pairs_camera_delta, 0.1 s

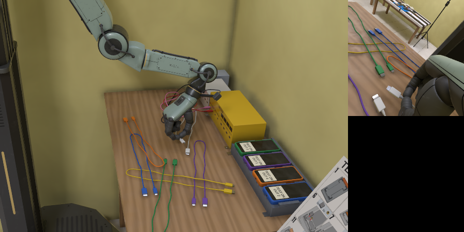R 18 83 1467, 2 91 42, -90 20 -39, 0, tips 22 48 129, 25 63 131, 8 52 83, -13 49 74. Base. Camera 830, 5 -87 -49

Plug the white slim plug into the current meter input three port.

position x=+0 y=+0 z=+0 thumb thumb_x=+4 thumb_y=+21 thumb_z=-14 index index_x=+5 index_y=-20 index_z=-15 middle middle_x=+0 middle_y=+0 middle_z=-4 ring ring_x=+0 ring_y=+1 ring_z=-3 | base forward=+0 left=+0 turn_left=+0.0
